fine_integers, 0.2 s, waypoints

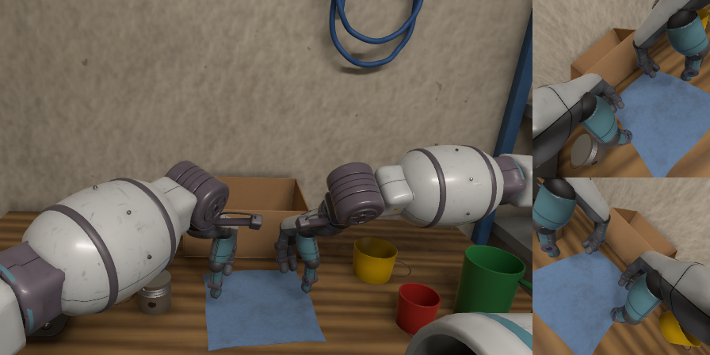R 637 255 952, 1 -1 -100, 93 38 0, 54, tips 21 20 153, 30 95 155, 6 96 154. L 619 411 955, -1 -1 -100, -98 19 1, 54, tips 22 -20 153, 30 -95 155, 6 -95 154. Camera -117 418 1447, 93 -11 -35, -9 -99 7
63655,25531,95215,17453,26023,-40,5436,2108,2049,15294,2969,9488,15492,591,9563,15450,61901,41129,95461,19924,-24160,24,5445,2175,-2011,15329,2967,-9453,15497,573,-9539,15448

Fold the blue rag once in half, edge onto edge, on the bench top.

63612,25592,94197,17428,26061,45,5514,2067,2050,15315,2971,9504,15494,589,9555,15454,61732,41058,94642,19971,-24185,134,5423,2166,-1993,15328,2966,-9406,15496,593,-9544,15446
